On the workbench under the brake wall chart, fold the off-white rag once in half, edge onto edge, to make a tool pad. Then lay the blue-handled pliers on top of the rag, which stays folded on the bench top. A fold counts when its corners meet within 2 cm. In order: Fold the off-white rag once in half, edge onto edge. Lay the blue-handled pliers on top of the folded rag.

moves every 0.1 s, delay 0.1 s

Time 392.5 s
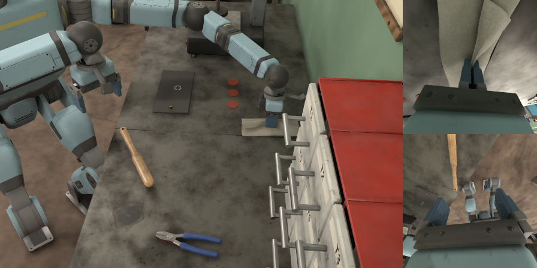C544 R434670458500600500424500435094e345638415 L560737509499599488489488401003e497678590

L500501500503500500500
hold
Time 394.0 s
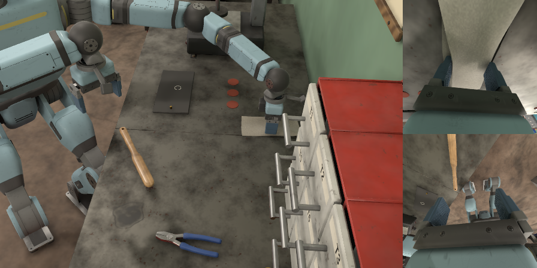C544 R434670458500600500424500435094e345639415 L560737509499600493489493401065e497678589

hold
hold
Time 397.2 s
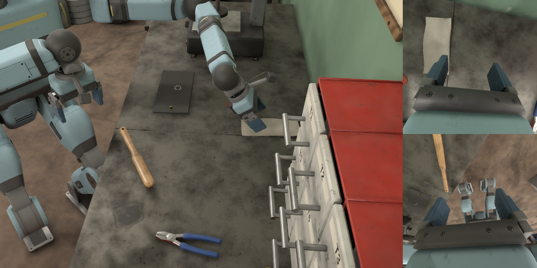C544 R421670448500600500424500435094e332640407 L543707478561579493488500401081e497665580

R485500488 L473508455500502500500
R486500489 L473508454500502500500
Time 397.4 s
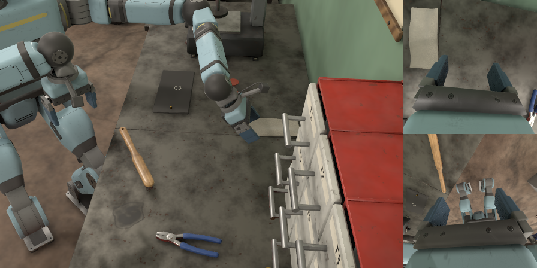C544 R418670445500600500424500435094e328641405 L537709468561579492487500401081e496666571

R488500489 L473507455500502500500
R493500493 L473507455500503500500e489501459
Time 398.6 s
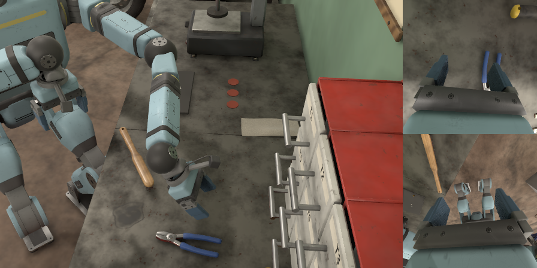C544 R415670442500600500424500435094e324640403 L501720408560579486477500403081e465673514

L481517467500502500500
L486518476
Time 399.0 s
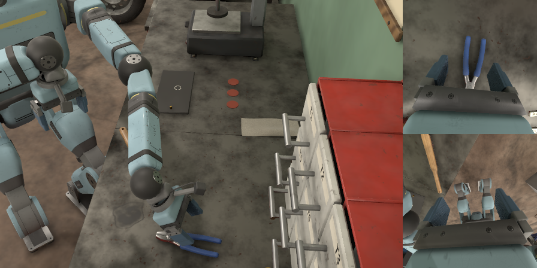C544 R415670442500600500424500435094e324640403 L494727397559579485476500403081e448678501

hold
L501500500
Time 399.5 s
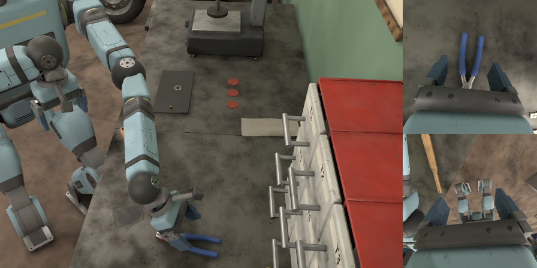C544 R415670442500600500424500435094e324640403 L494728396559579485476500403081e446679500

L499513498499498497500
L499514498499499497500
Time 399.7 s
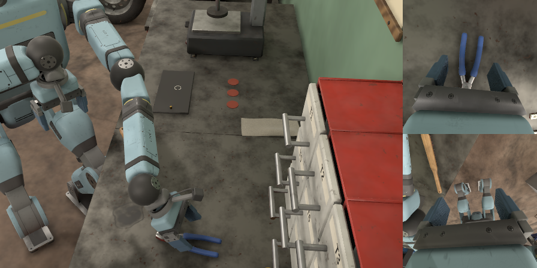C544 R415670442500600500424500435094e324640403 L494730396561578485477500403081e444680499

L500512499
L500511499
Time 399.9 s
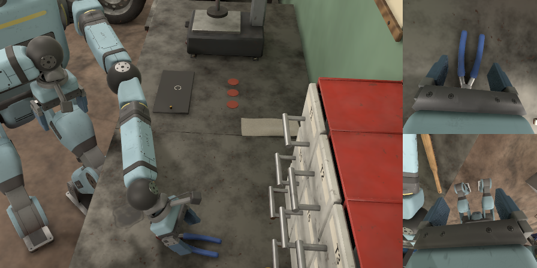C544 R415670442500600500424500435094e324640403 L494733395562577485477500403081e442682498

L500510500
hold
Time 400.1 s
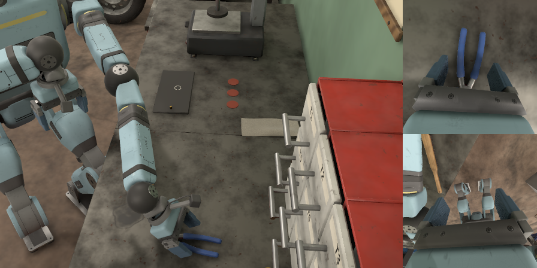C544 R415670442500600500424500435094e324640403 L494735395563577485477500403081e440683498

hold
L500500500
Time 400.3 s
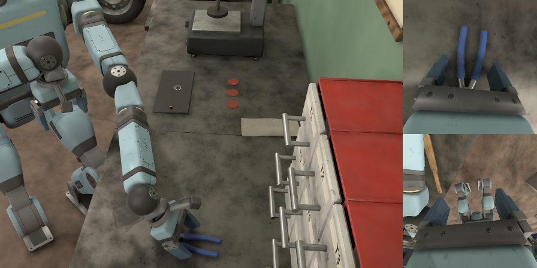C544 R415670442500600500424500435094e324640403 L494736395563577485477500403081e440683498

hold
L500500500500500500460
L500500500500500500460
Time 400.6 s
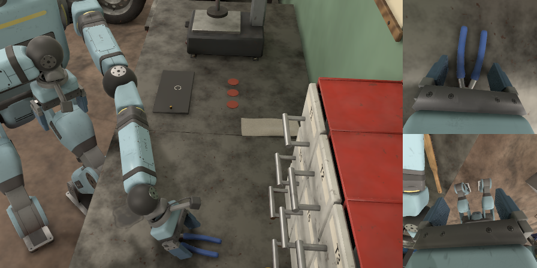C544 R415670442500600500424500435094e324640403 L494736395563577485477500403081e440683498

L500500500500500500460
L500500500500500500460
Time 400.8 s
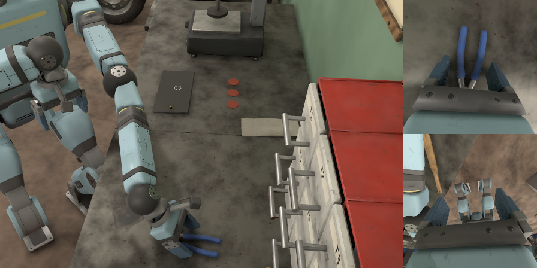C544 R415670442500600500424500435094e324640403 L494736395563577485477500403054e440683498

L500500500500500500460
L500500500500500500490
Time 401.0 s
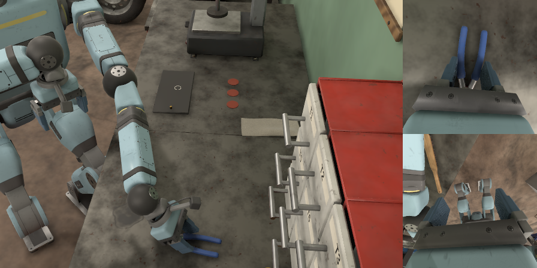C544 R415670442500600500424500435094e324640403 L494736395563577485477500403048e440683498

L500499500500500500490
L500491500500500500490
L500482500
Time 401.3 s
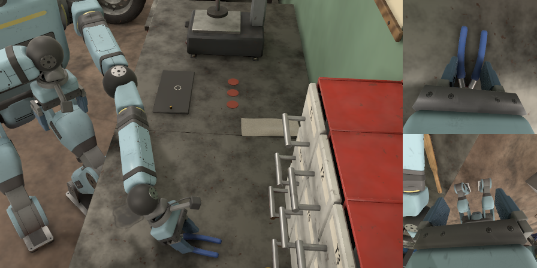C544 R415670442500600500424500435094e324640403 L494735395563577485477500403048e441683498

L502476503
L504476507
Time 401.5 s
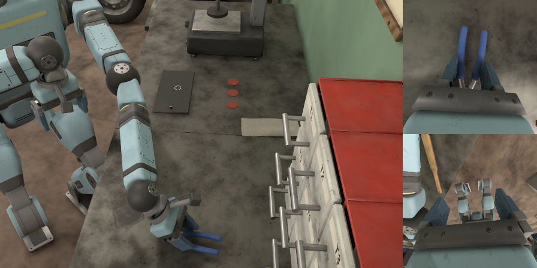C544 R415670442500600500424500435094e324640403 L494730396563577485477500403048e445680500

L506481510
L506486510
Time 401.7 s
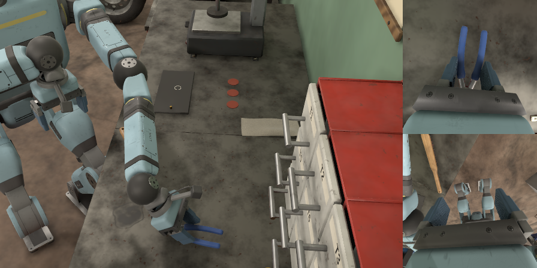C544 R415670442500600500424500435094e324640403 L495726398563577485477500403048e450678503

L504492506
L501497502
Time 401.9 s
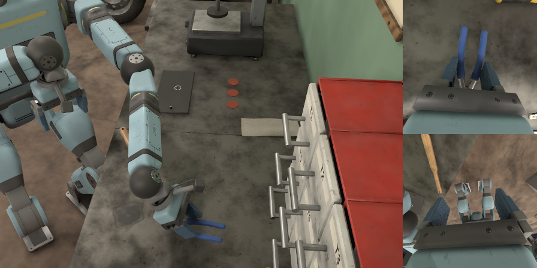C544 R415670442500600500424500435094e324640403 L496724399563577485477500403048e453677505

hold
hold
hold
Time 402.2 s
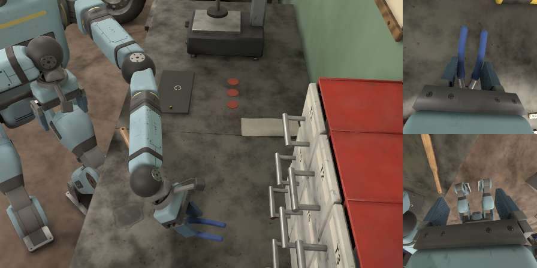C544 R415670442500600500424500435094e324640403 L496724400563577485477500403048e454677505

hold
L507499512500499500500
L515498525e533495525
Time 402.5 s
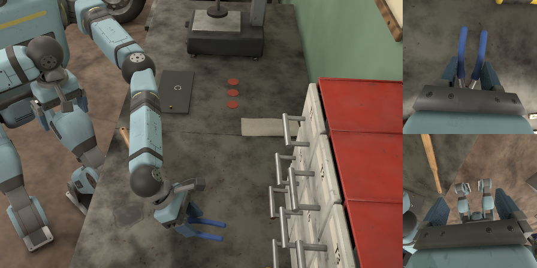C544 R415670442500600500424500435094e324640403 L496724400563577485477500403048e456677507

L524498537500498500500e541493535
R500499501 L527497544500497500500
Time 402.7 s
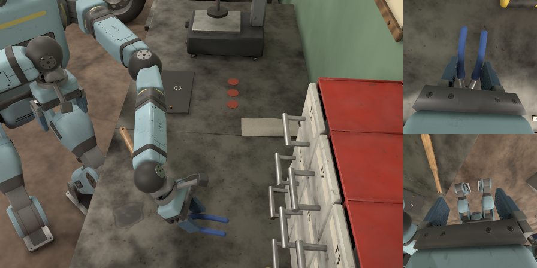C544 R415670442500600500424500435094e324640403 L501724406563577486478500402048e465675514

L528497548
L529498549500498500500
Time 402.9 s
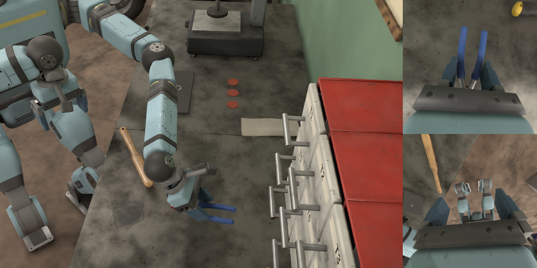C544 R415669442500600500424500435094e324640403 L507723416563576487480500402048e474675524

L530498549500497500500
L529498549500497500500e528496544
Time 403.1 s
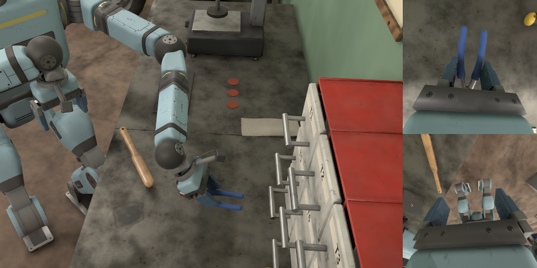C544 R415670442500600500424500435094e324640403 L513723427563576488482500402048e481675534

L529498549500497500500e525495544
L529497548e522495544
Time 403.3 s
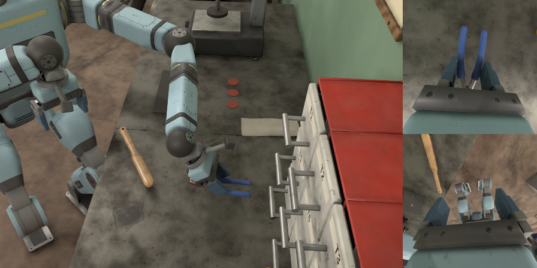C544 R415669442500600500424500435094e324640403 L519722438564576489484500401048e487673544

L529498548500498500500e519496545
L528497547500497500500e515497543
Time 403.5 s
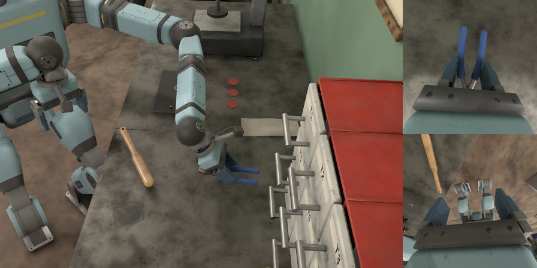C544 R415670442500600500424500435094e324640403 L526722448564576490485500401048e491673554

L528497547500497500500e513496541
L528497548500498500500
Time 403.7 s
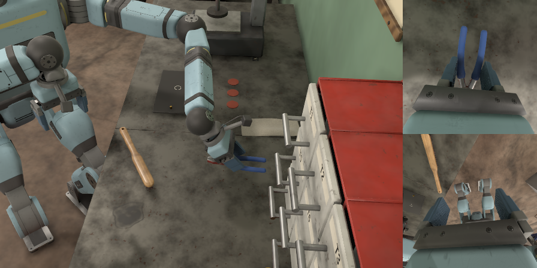C544 R415669442500600500424500435094e324640403 L532721458564576491487500401048e494672563

L528498548501498500500
L529497548500497500500
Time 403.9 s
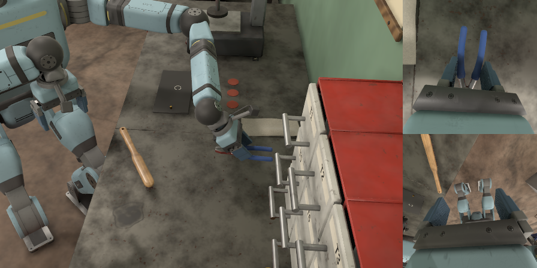C544 R415670442500600500424500435094e324641403 L538721469564576492488500401048e496671573

L528498548500497500500
L528498547500497500500
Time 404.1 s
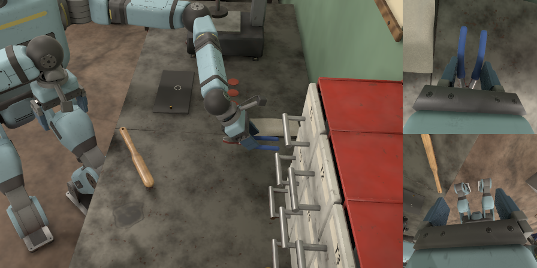C544 R415669442500600500424500435094e324641403 L544721480564577494491500400048e497671582

L528498546e501494538
L527499546500498500500
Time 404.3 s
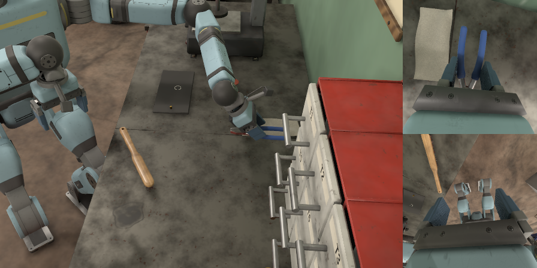C544 R415669442500600500424500435094e324641403 L551721490564577495493500400048e498670591

L523503539500498500500
L518509531
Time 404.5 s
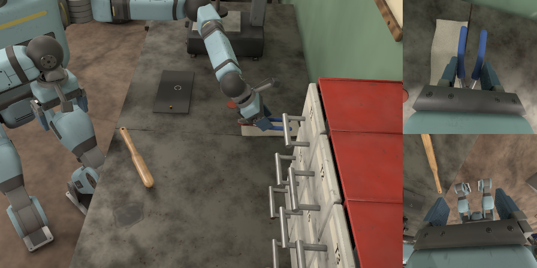C544 R415669442500600500424500435094e324641403 L556721500564577496494499400048e497670597

L514513523
L510513517
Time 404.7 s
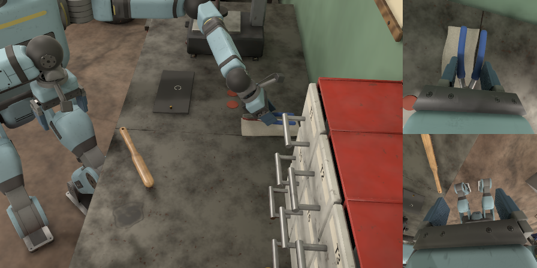C544 R415670442500600500424500435094e324641403 L560723506564577496495500400048e497671601

L505508509
hold
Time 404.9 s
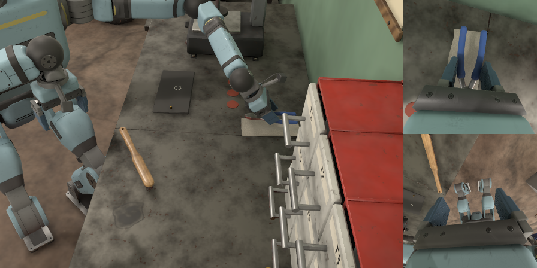C544 R415670442500600500424500435094e324641403 L562726509564577496494500400048e497672602

hold
hold
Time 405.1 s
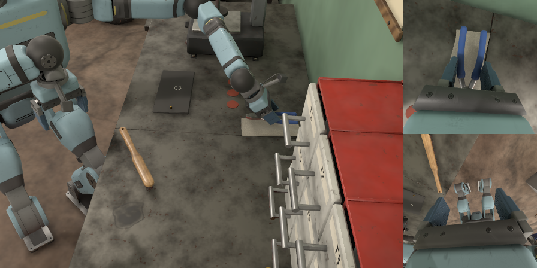C544 R415670442500600500424500435094e324640403 L562726509564577496495500400048e497672603

hold
L500508500
L500517500
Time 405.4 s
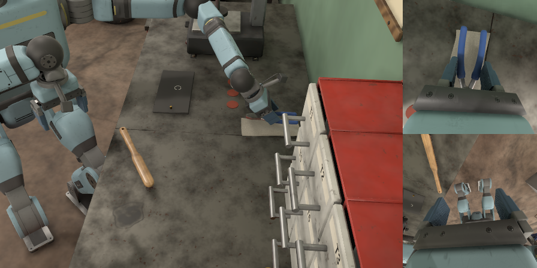C544 R415669442500600500424500435094e324640403 L562726509564577496495500400048e497672602

L500517500
L499512500
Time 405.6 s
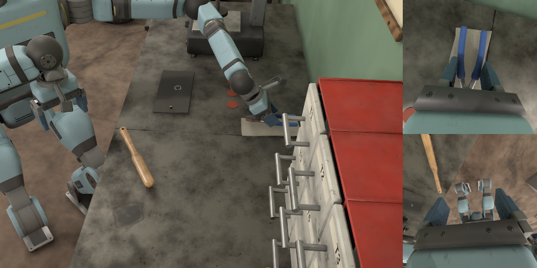C544 R415670442500600500424500435094e324640403 L562731509564577496495500400048e497674602

L499508500
L499506500
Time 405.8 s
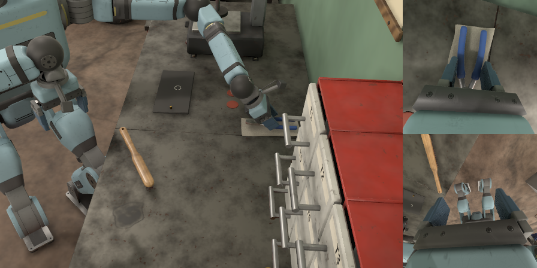C544 R415670442500600500424500435094e324640403 L562733509564577496495500400048e497675601

L500504500
hold
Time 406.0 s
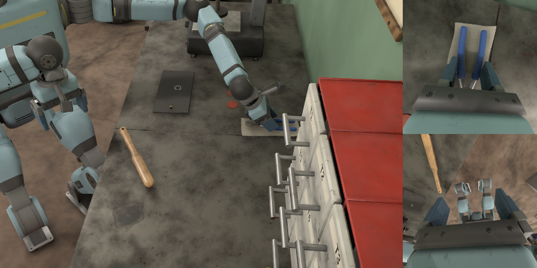C544 R415669442500600500424500435094e324640403 L562735509564577496495500400048e497675601

hold
hold
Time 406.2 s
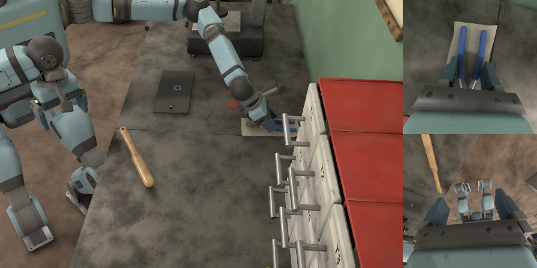C544 R415670442500600500424500435094e324640403 L562735509564577496495500400048e497675601

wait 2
L499500500500500500518
hold
L500499500
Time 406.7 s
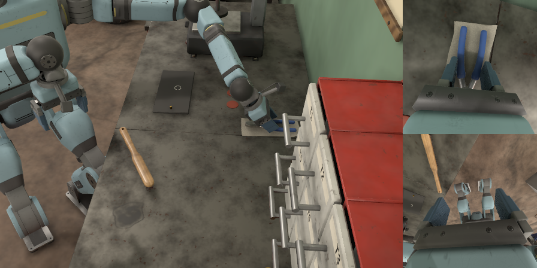C544 R415670442500600500424500435094e324641403 L562735509564577496495500400049e497675601

hold
L500498500
